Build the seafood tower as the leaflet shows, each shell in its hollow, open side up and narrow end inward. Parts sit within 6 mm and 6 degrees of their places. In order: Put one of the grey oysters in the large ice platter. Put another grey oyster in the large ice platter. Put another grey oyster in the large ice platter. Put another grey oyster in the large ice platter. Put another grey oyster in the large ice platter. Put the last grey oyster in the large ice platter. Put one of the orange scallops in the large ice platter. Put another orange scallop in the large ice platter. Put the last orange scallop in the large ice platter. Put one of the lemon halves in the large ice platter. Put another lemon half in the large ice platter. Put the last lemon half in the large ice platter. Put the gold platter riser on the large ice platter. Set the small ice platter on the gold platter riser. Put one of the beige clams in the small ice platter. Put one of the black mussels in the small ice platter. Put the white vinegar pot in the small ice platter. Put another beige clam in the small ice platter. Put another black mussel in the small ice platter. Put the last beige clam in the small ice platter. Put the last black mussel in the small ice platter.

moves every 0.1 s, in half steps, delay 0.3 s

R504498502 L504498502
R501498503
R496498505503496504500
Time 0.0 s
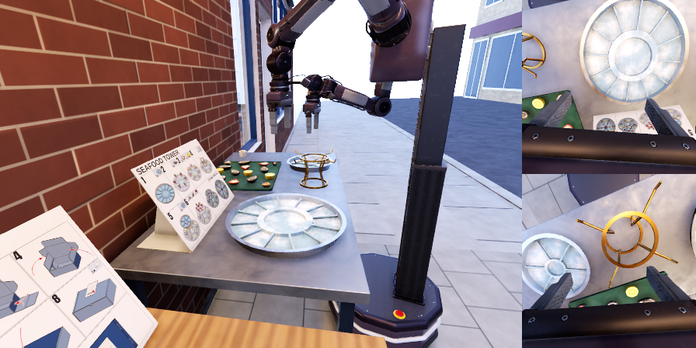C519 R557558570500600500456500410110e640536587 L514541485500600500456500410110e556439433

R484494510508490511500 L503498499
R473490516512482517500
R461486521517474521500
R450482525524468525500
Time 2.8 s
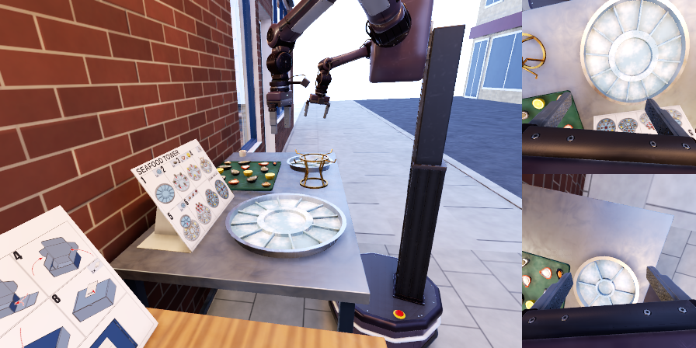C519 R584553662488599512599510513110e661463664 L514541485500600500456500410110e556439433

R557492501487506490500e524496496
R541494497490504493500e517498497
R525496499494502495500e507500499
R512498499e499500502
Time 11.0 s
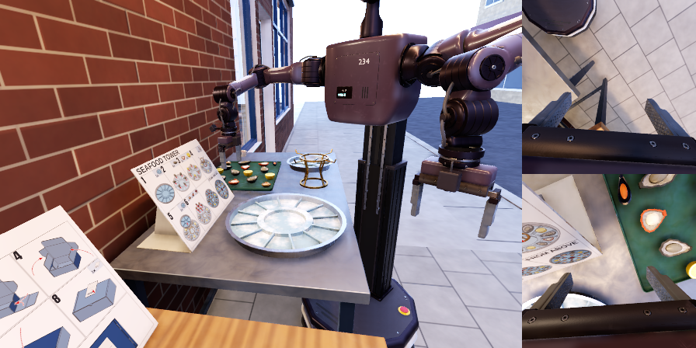C519 R461584533500600500551500586096e498495593 L591574373500600500564500423110e656472390

R459524596500572500500
R459542591500568500500
R462556584500564500500
R467556575502556501500
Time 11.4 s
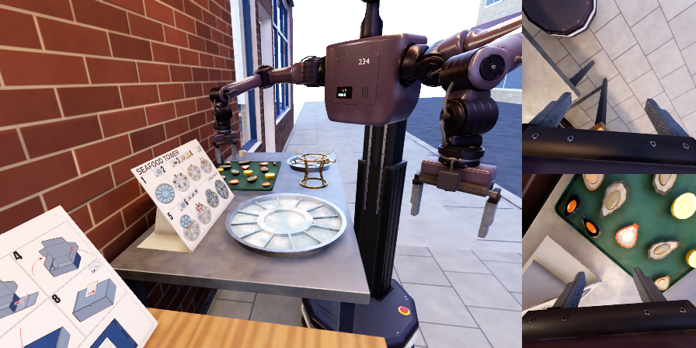C519 R452587553500600500587500549062e505495599 L591574374500600500564500423110e656472390

R473548562502548501500
R479538550501538503500
R486528540499528502500
R492516525500518500500
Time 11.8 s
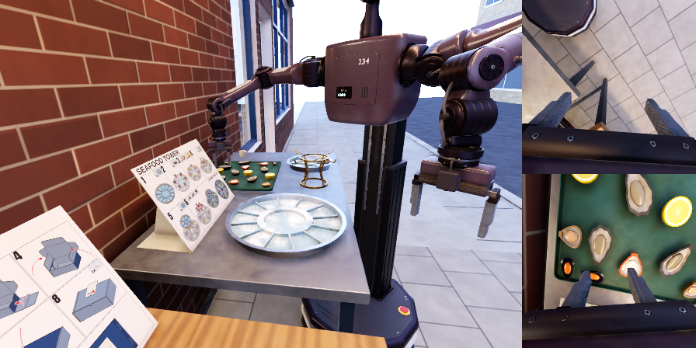C519 R444600571501600500600499503054e504496598 L591574374500600500564500423110e656472390

R496510514502512501500
R499504506
hold
hold
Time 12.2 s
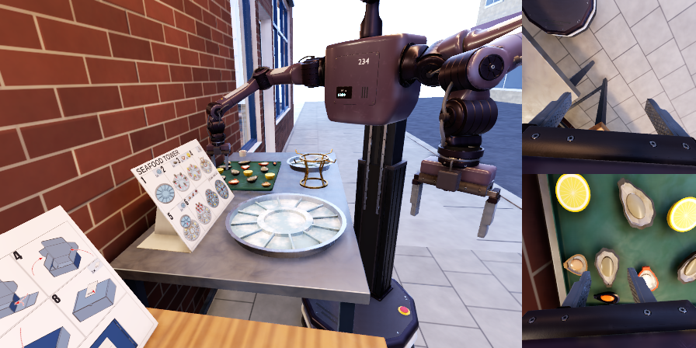C519 R442604576500600500600500491054e502496596 L591574374500600500564500423110e656472390

R502498501
hold
R503504499
R503516499
R501532498498500499500
R500548496
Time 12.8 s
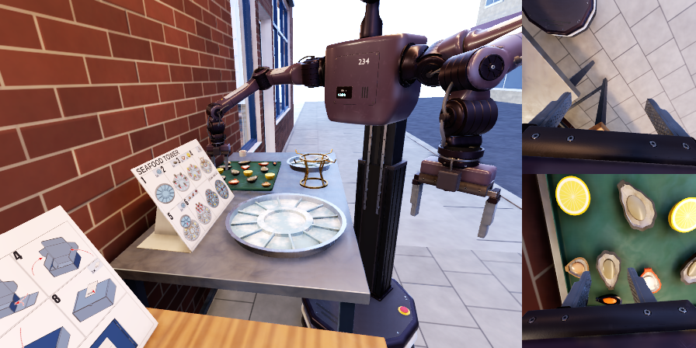C519 R442605576500600500600500490054e502496596 L591574374500600500564500423110e656472390

R503548499499498502500
R502532501
R504516502
hold
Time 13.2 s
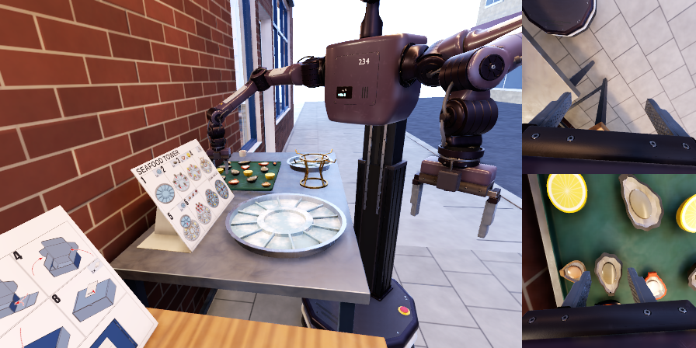C519 R441613575501600500600499491054e498498592 L591574374500600500564500423110e656472390

hold
R501498498500500500484
hold
hold
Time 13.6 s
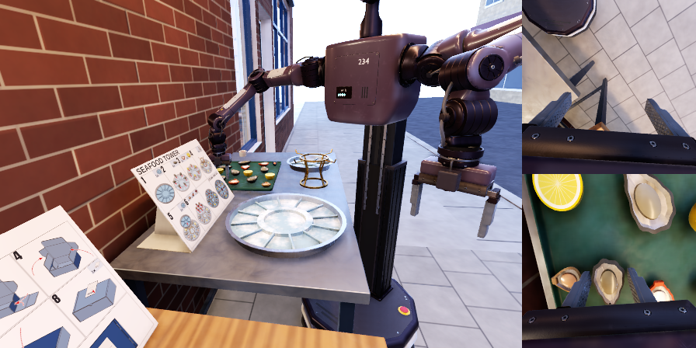C519 R442616576500600500600500491054e498499592 L591574374500600500564500423110e656472390

hold
hold
hold
R502496501
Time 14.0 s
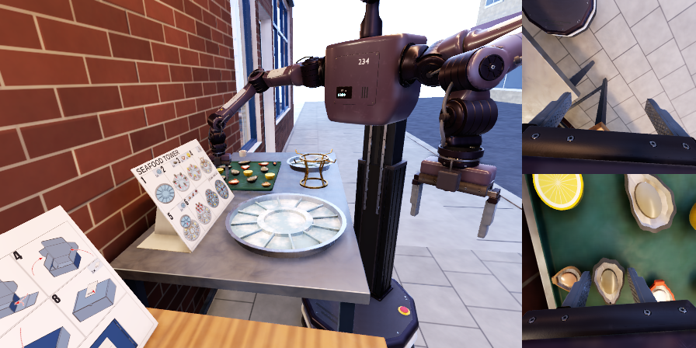C519 R441617575500600500600500491047e497499591 L591574374500600500564500423110e656472390

R502490501
R503480499
R504466502
R504454502
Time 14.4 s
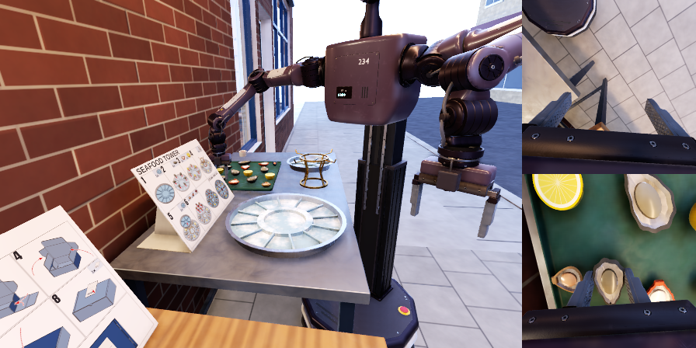C519 R441616576500600500600500491044e498499592 L591574374500600500564500423110e656472390

R503452499
R503456499
R502468501
R501482498
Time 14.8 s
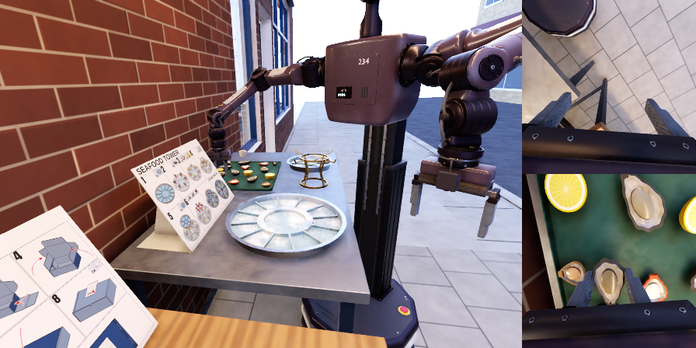C519 R442607576500600500600500491044e501497596 L591574374500600500564500423110e656472390

R502492501
R502496501
hold
hold
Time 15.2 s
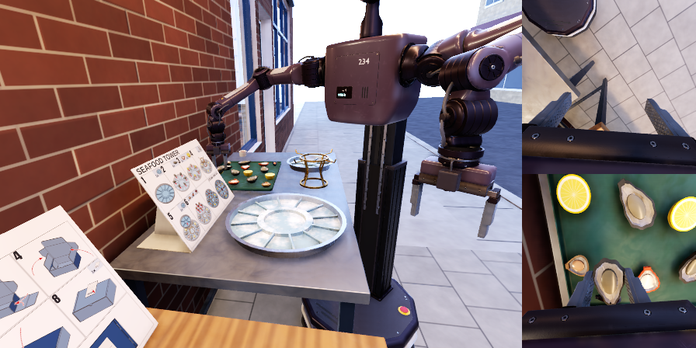C519 R441603575500600500600500491044e503496597 L591574374500600500564500423110e656472390

R511498492
R520496481
R536496466500502500500
R554496451
